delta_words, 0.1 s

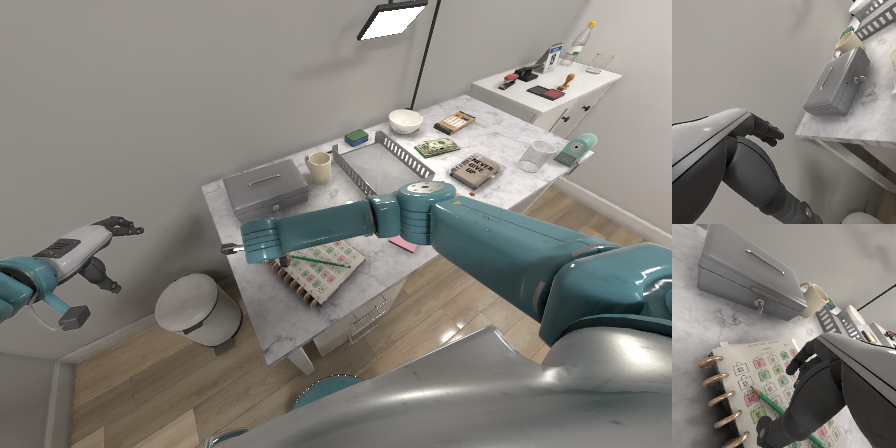R -116 518 317, 0 100 -2, 20 2 98, 39, tips 15 8 120, 16 79 112, 6 44 74. L -417 397 226, -14 94 30, -2 30 -95, 96, tips 15 12 123, 21 -105 124, 4 -106 125. Base. Head -20 52. Camera 589, 0 79 62, 100 0 0

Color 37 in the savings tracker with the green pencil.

R down 3 tipaway 0 close 13t500509486i501490496m500500500 L right 0t500500500i500500500m500500500 B500500500
